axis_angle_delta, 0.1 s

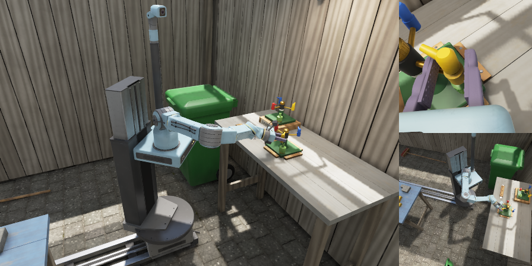R 725 83 113, 96 17 -23, 18 -98 1, 33. Base. Camera 655 -1247 832, -26 84 -48, 96 30 0

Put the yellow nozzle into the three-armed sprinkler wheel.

position: -1.7 -0.4 0.9; rotation: -0.86 0.20 -0.48 0.2; gripper: 3.3
base: 0.0 0.0 0.0
